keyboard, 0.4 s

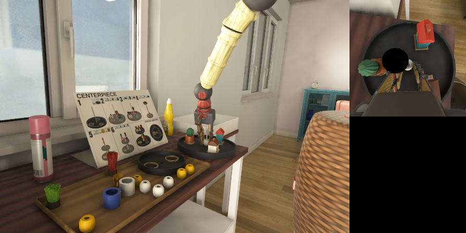R 175 316 1040, 17 92 36, 90 0 -43, 31. Base. Camera 361, 1 19 98, 100 -4 0

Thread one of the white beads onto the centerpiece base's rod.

> z11
